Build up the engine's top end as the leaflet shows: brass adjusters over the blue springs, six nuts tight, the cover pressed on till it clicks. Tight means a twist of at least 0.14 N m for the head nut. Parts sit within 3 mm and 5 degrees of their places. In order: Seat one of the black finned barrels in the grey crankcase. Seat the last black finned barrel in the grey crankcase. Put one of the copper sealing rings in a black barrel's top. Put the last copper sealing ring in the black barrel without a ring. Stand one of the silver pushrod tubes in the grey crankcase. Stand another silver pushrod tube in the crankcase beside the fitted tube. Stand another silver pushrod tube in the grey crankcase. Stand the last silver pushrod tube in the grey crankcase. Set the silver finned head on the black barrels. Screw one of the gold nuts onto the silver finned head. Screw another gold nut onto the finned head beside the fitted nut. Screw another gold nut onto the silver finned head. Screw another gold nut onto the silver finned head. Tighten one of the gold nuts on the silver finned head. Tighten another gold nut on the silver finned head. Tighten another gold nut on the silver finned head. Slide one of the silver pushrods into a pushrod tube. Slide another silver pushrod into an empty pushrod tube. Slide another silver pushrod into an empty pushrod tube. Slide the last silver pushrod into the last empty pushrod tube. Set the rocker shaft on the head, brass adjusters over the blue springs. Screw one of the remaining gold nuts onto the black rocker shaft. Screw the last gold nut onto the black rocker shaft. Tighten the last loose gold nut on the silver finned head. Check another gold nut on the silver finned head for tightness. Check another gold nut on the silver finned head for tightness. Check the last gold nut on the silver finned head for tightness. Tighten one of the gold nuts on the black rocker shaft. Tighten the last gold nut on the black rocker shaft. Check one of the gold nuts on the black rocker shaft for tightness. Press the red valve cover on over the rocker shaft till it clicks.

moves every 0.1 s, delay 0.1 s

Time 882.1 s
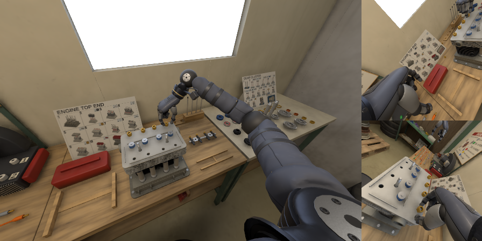C539 R486592364500600500406500465011t516530624i515569626m506543574r490540566l478540559e569571335 L375568288500600500497500400042t515493625i515413626m506457574r490460566l478461560e368551192 E477539

R493500484500497500500i500498500
R507499475500497500500t499500500 L501499499
R517499484500496500500
R518499499500496500500t507506499
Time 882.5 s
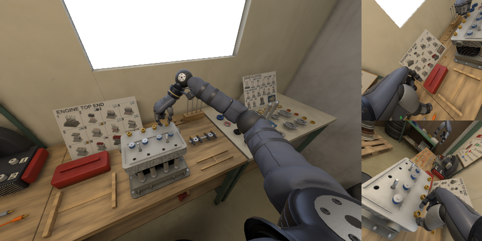C539 R483593359500600500408500460014t509525625i515564625m506543574r490540566l478540559e567571334 L375568288500600499497499400042t515493625i515413626m506457574r490460566l478461560e368551192 E477539

R507500517500496500500t502502499
R493501523500496500500 L499501500
R490501511500498500500
R495501495t500496501i500498499 L500500502
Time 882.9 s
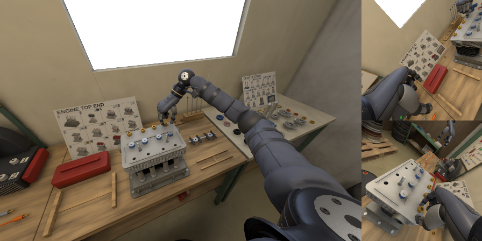C539 R486592363500600500411500454011t515530624i515569626m506543574r490540566l478540559e566571336 L375568289500600500497500400042t515493625i515413626m506457574r490460566l478461560e368551192 E477539

R499500490 L502499501
Rt500497500
R500499499
Ri500501500
